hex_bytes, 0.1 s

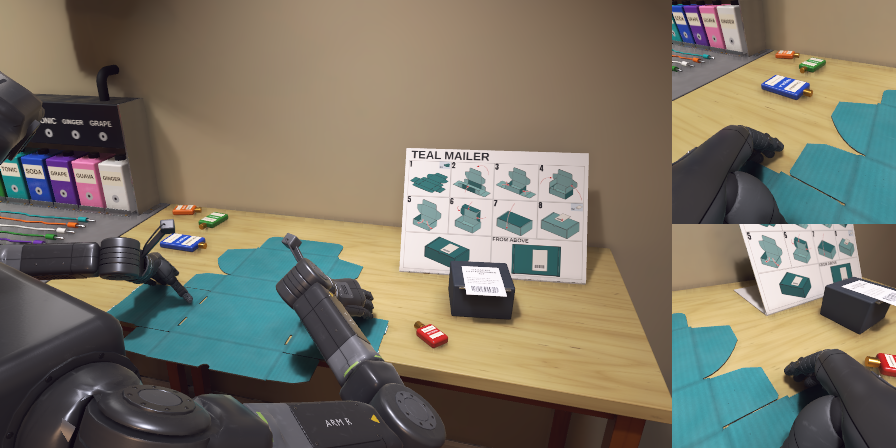R -13 585 903, -21 83 52, 90 -4 43, 96, tips 15 -12 123, 21 106 124, 4 106 125, -13 107 121, -28 104 102. L -359 585 1008, 46 83 32, 52 4 -85, 96, tips 15 12 123, 21 -106 124, 4 -106 125, -13 -108 122, -28 -104 102. Base. Camera 608, -1 40 92, 100 2 0

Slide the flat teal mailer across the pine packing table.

86081F7AB8008008000008008008008008008008008008008008008008008008008537EB7B180080080000080080080080080080080080080080C8037FF800800800800800800
